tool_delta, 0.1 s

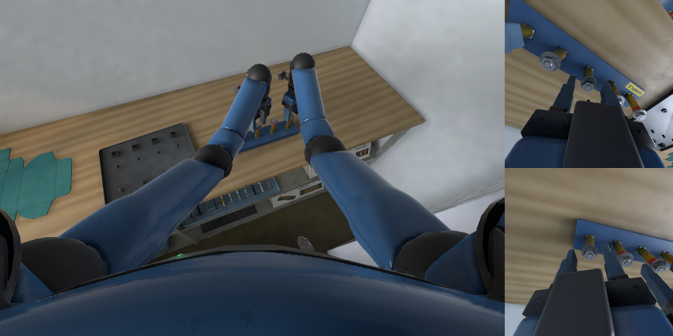R 163 650 602, 0 100 0, -70 0 -71, 50. L 21 651 548, 0 100 -1, -70 0 -71, 50. Base. Camera 756, 0 88 47, 100 0 0

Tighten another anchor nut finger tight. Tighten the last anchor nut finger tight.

R500499486 L500501486500500500500 B500500500
